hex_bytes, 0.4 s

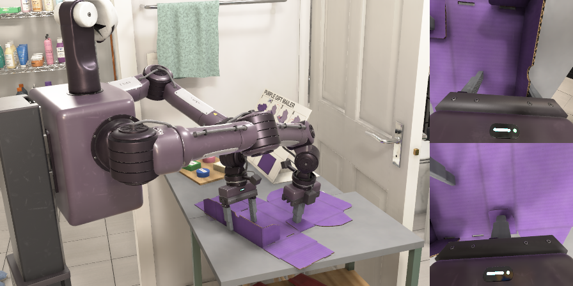R 224 695 1324, -10 99 14, 82 0 57, 0. L 56 700 1322, 10 98 -15, -82 0 -57, 80. Base. Camera 716, -1 32 95, 100 4 0

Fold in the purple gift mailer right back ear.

7D78147878088007D5A2E800800800800800800463800800800
